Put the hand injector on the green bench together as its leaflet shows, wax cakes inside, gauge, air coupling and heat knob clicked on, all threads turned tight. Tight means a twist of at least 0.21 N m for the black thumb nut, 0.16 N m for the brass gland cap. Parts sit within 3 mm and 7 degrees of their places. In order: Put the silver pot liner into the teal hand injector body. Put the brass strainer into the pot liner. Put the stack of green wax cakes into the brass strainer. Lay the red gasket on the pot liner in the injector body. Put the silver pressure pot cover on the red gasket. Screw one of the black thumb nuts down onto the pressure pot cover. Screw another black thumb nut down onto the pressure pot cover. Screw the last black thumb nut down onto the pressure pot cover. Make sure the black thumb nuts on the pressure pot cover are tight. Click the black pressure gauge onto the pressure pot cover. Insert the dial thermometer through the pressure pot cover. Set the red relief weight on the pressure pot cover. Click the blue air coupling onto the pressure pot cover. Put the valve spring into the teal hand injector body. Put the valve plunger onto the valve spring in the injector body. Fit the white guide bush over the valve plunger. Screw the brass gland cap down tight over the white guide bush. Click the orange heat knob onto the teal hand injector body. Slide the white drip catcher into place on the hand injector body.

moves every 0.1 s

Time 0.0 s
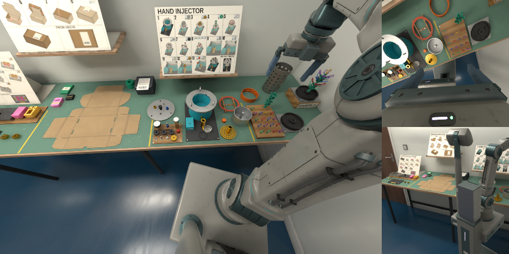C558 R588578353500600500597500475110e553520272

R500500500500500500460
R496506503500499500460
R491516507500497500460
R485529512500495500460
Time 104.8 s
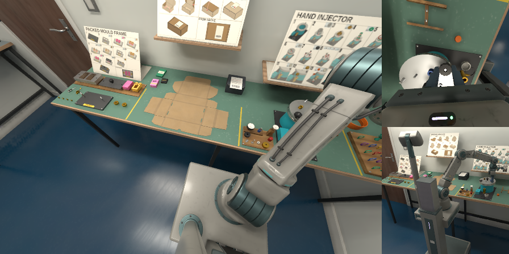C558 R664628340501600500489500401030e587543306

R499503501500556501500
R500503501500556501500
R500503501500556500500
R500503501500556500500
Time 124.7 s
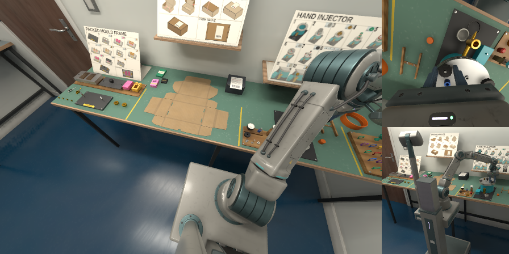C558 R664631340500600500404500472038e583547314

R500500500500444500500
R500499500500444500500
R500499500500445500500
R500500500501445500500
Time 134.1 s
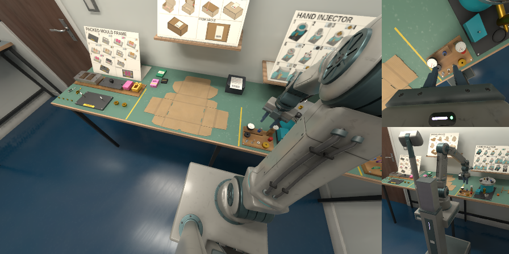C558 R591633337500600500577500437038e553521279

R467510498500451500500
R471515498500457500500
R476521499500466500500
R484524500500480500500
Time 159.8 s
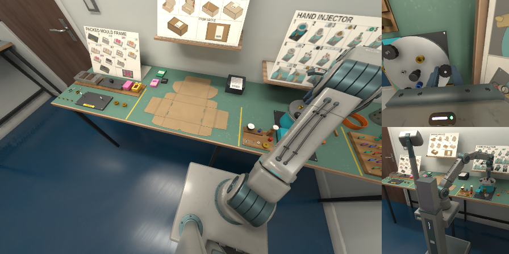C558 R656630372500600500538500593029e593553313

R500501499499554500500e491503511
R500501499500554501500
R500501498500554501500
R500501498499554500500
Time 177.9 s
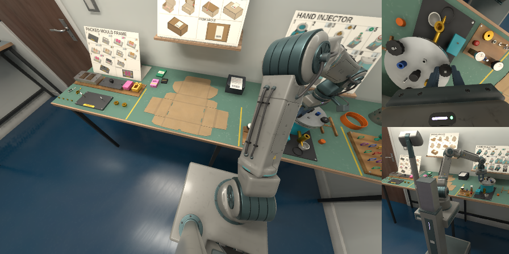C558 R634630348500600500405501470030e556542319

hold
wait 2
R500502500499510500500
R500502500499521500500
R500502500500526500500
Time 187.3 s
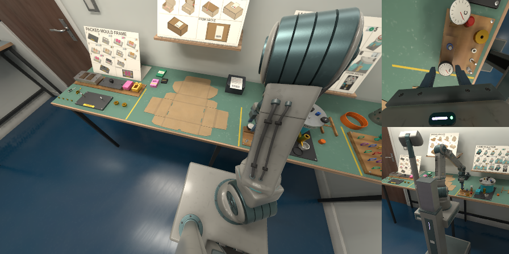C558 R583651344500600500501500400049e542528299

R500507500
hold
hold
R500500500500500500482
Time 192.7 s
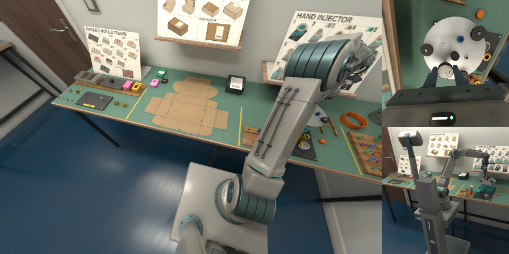C558 R645623361500600500501500400039e571545318

R500503500
R500497500
R500496500
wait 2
R500499500
hold
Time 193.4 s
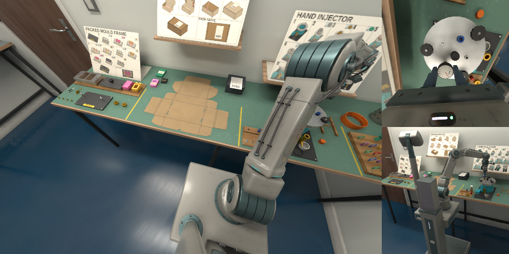C558 R644623361499600500501500400039e570545317

hold
hold
R500500500
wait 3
R500500500500500500510
hold
hold
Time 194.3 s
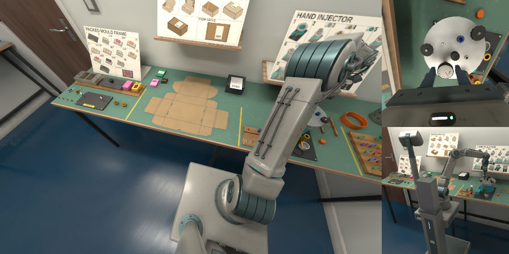C558 R644623361499600500501500400049e571545318

hold
R500497500
R500485500
R498476499500499500500
R493480495500496500500
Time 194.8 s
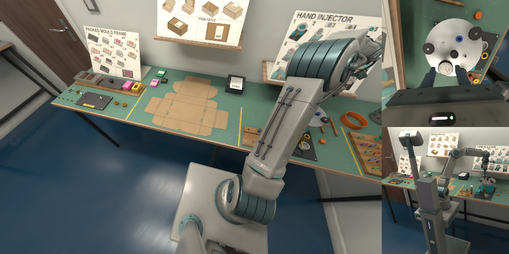C558 R644617361499600500501500400049e570543316

R485493490500491500492
R474507482500485500500
R464517476500480500500
R458523472500477500500
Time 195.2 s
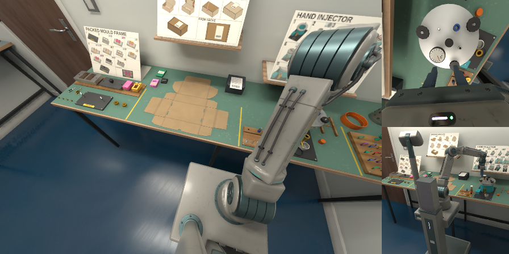C558 R634619354499600500521500402041e563535308

R456526470500475500500
R456526470500475500500
R459523472500476499500
R467518478500481499500
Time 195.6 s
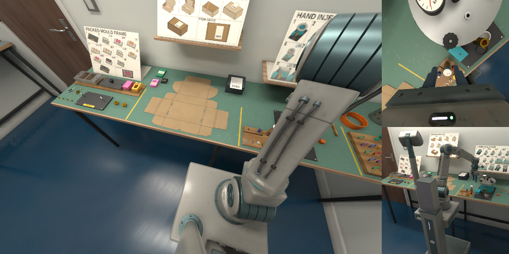C558 R616630341500600500555500417041e556526294

R477513484499487500500
R489507492
R497502497500498501500
R500500500
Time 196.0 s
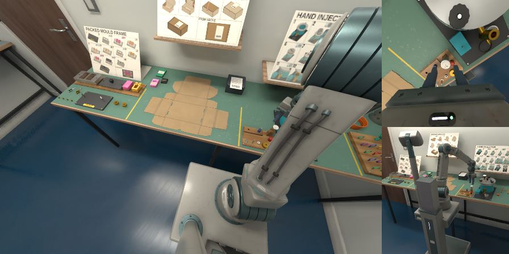C558 R610633337500600500565500424041e554525290

R500500500500500500500
hold
hold
R501508500
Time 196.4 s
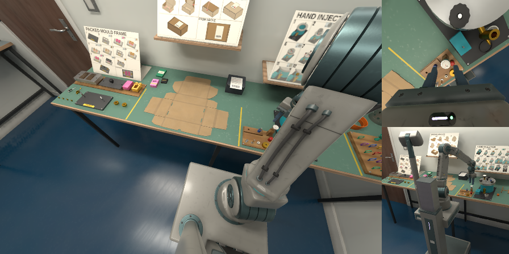C558 R609633337500600500565500424041e554525290

R501518500
R501522500
R500520500
R499514500
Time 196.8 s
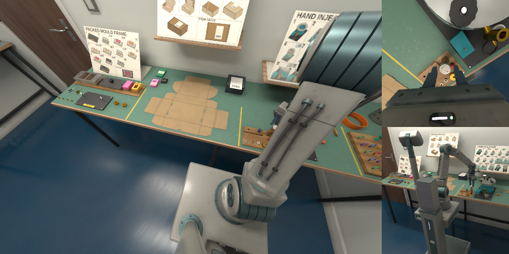C558 R610641337500600500565500424041e556527295

R500508500
hold
hold
hold
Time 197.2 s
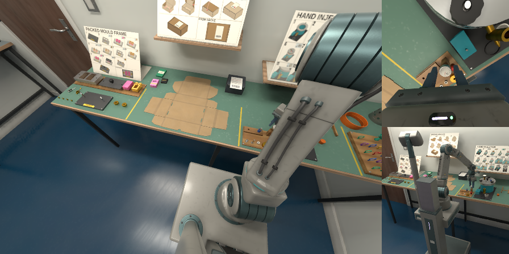C558 R610644337500600500565500424041e557527296

R500500500500500500481
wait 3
R500500500500500500492
hold
hold
R500487500
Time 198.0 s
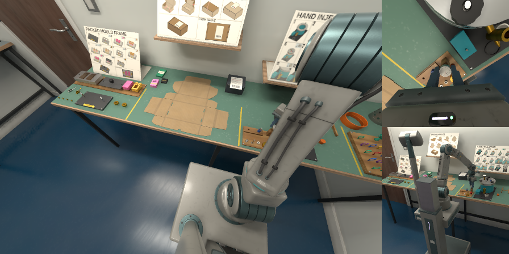C558 R610644337500600500565500424029e557527296

R500473500
R500457499
R501449500
R505445501
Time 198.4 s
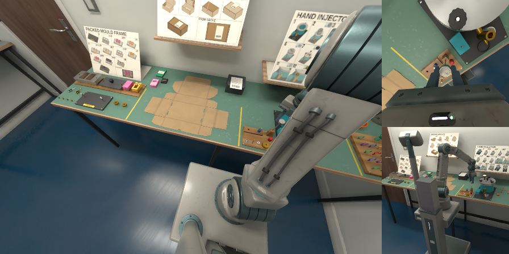C558 R610627337500600500565500424029e554523286

R511448502
R526461506
R542476509e511510527
R553487512
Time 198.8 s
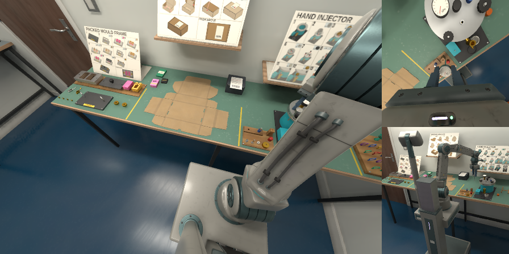C558 R620610339500600500565500424029e556523287

R556492513
R555495511
R550498510
R536503507
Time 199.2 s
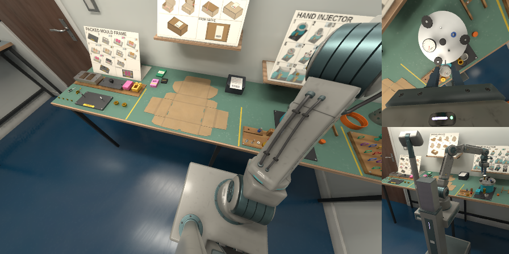C558 R643607344499600499565500424029e568532302

R521506504
R509505502
hold
hold
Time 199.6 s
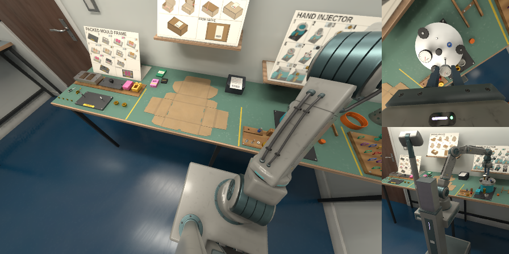C558 R649609346500600500565500424029e572536305

hold
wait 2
R500502500
R500504500
R500506500
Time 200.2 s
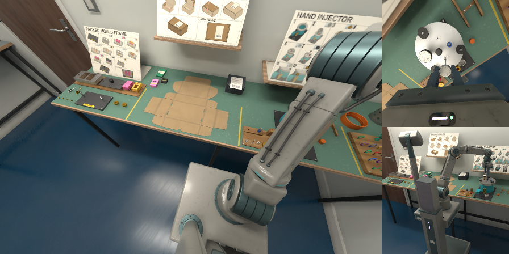C558 R649610346500600500565500424029e572536305

R500506500
R500506500
R500506499
R500506499
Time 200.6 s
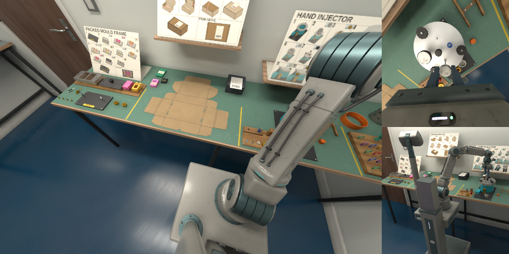C558 R649613345500600500565500424029e572536305

R500505500
hold
R500501500
hold
hold
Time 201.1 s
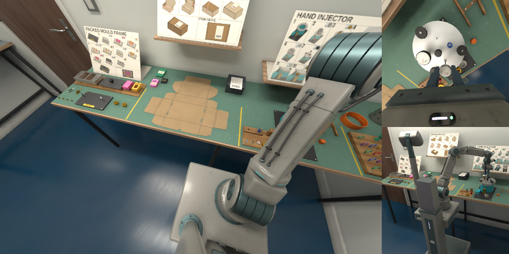C558 R649614345500600500565500424029e573536306

R500509500
R500518500
R501524500
R500523500
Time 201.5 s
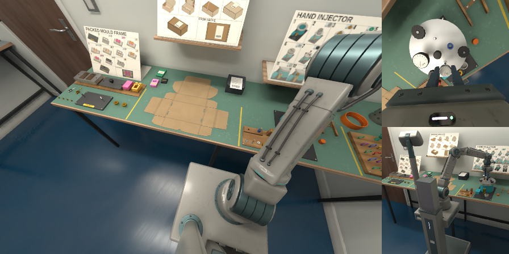C558 R649621345500600500565500424029e573537307

R500518500
R500513500
R500510500
R501508500
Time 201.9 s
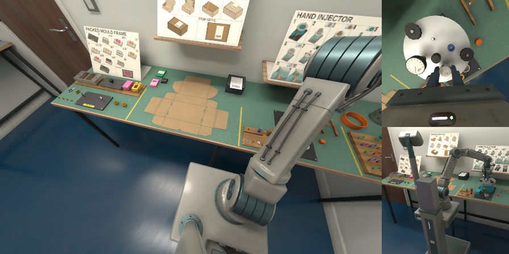C558 R649627346500600500565500424029e574539309

R501504500
hold
hold
R500500500500500500510
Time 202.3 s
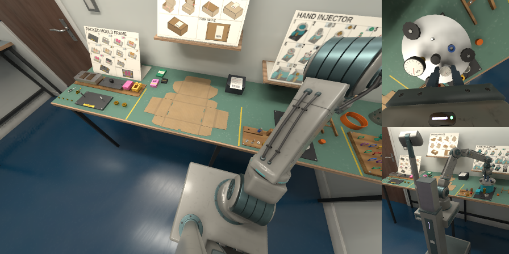C558 R649628346500600500565500424029e575539309

hold
hold
R500500500
R500494500
R500483500
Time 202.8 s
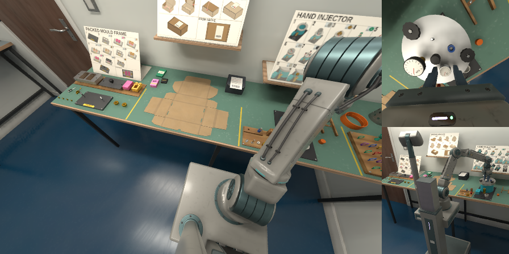C558 R649628345499600500565500424039e574539309

R497477499
R492480497500498500500
R484491493500496500491e486489491
R473504488500493500500
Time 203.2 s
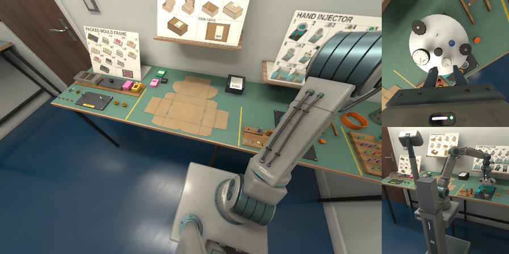C558 R645620344500600500567500426029e571535305

R462515485500491500500
R455520481500489500500
R452522479500488500500
R451522479500487500500
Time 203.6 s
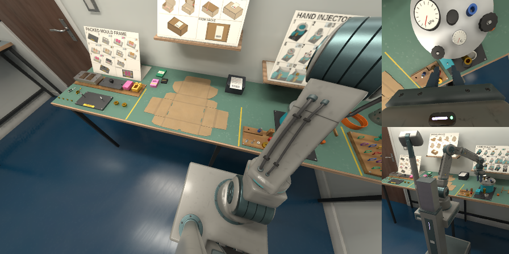C558 R627628336500600500578500437030e561528295

R454523481499488500500
R460525483499489500500
R471525488500492500500
R484522493
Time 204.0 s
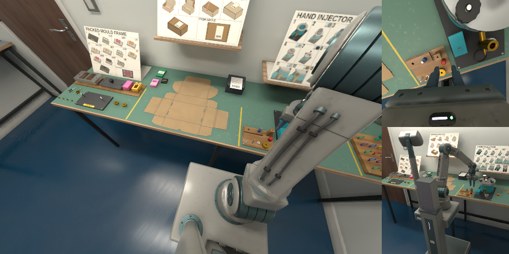C558 R611638329500600500587500450030e557524287

R494515497
R498507499
hold
hold
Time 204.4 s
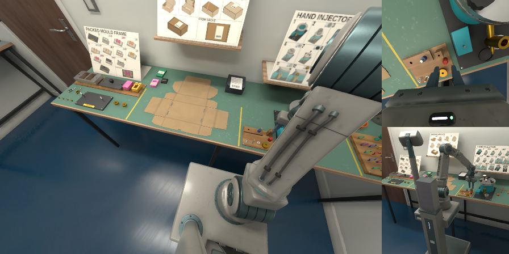C558 R609642328500600500587500450030e557524289

hold
hold
R500511500
R500521500
R501525500
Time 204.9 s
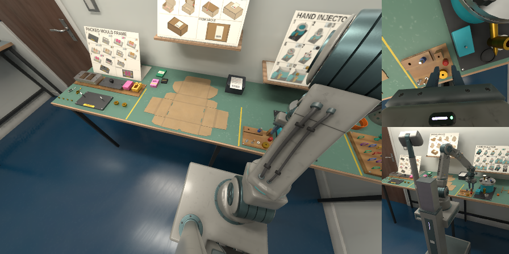C558 R609647328500600500587500450030e558526292

R501524500
R500523500
R500522500
R500516500
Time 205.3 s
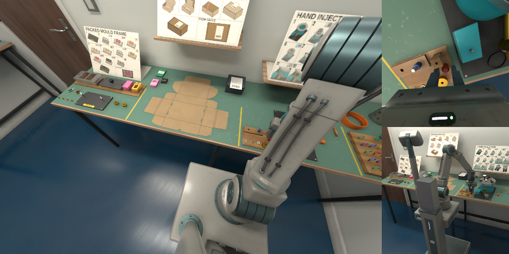C558 R609657328500600500587500450030e562530299

R500509499
R500504500
hold
R500500500
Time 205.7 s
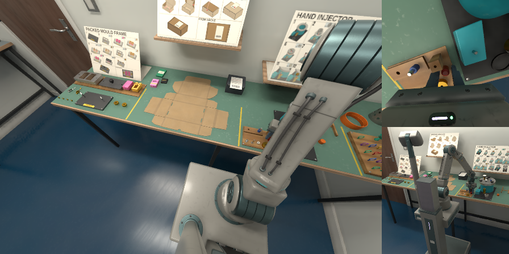C558 R609659328500600500587500450030e563531301

R500499499500500500482
hold
R500500500
hold
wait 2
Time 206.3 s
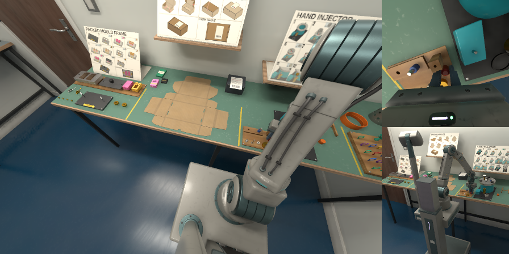C558 R609659328500600500587500450019e563531300

R500487500
R500472500
R500456500
R502447502
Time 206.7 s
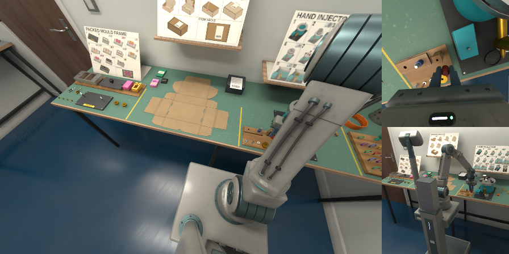C558 R609649328500600500587500450019e559526293

R511445508e488489476
R523451514499499500500e496497493
R535462523499498500500
R544472529500498500500
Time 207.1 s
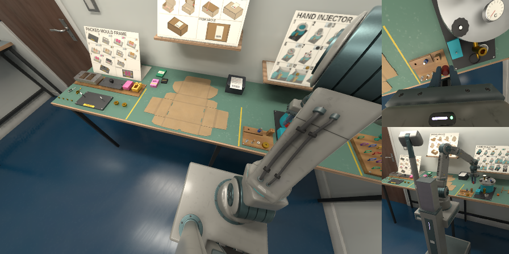C558 R618628334500600500588499452019e557524289

R548478532500497500500
R549480532500497500500
R548479532501497500500
R548479531
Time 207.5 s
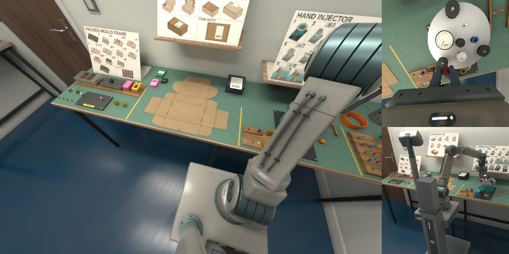C558 R638618348500600499589500455019e568533303

R547481530500498500500
R545486529500497500500
R536502523
R525518516501499499500
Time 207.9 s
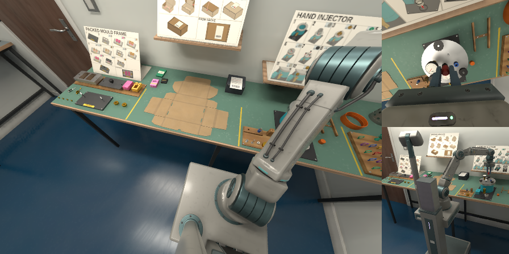C558 R656614360499600499591500458019e582546313

R513525509
R504522504
R500513500
hold
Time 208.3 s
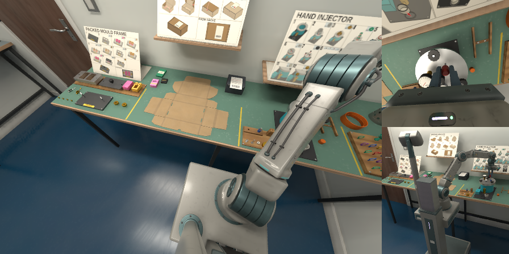C558 R660622362500600500591500458019e586550316

R500500500
hold
hold
R500502500
R500505500
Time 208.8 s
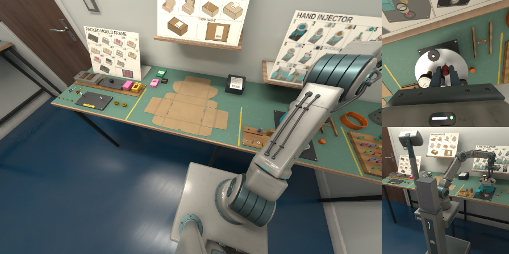C558 R660623362500600500591500458019e586550316

R499506500
R499506500
R500505500
R500506500
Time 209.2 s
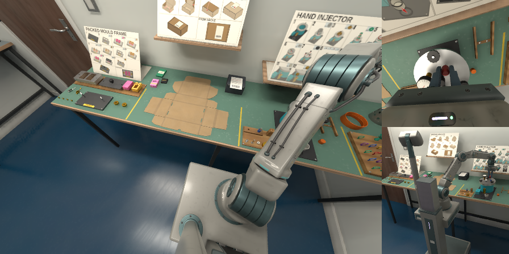C558 R659625362500600500591500458019e586551316

R500506500
R500505500
R500505500
R500506500
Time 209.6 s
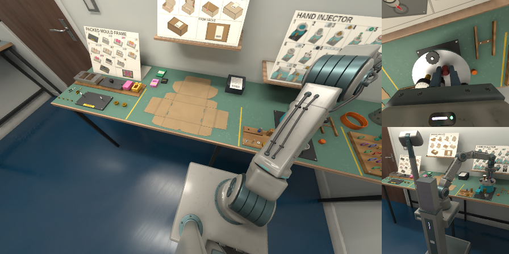C558 R659628362500600500591500458019e586551317

R500505500
hold
hold
R500500500500500500510
